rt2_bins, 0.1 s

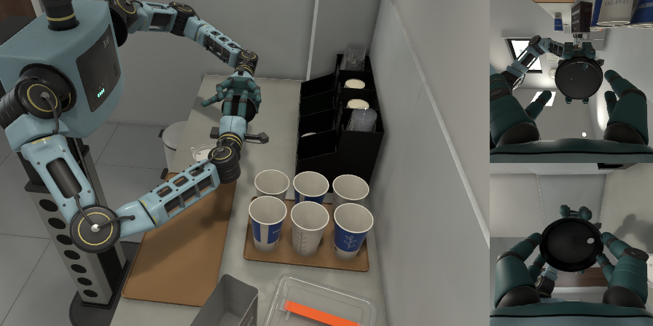R 451 47 234, -1 100 -1, 0 -1 -100, 82, tips 18 -49 131, 19 50 131, -19 48 131, -19 -48 132. L 438 91 226, 0 -100 -1, 100 0 0, 112, tips 18 55 132, 19 -92 115, -19 -40 131, -19 63 131. Base. Camera 590 -845 855, -10 74 -67, 99 13 0

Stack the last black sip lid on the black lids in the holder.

0 128 128 128 128 128 128 101 128 128 128 128 128 128 128 128 128 128 128 128 128 127 128 128 128 128 0 128 128 128 128 128 128 128 128 128 128 128 128 128 128 128
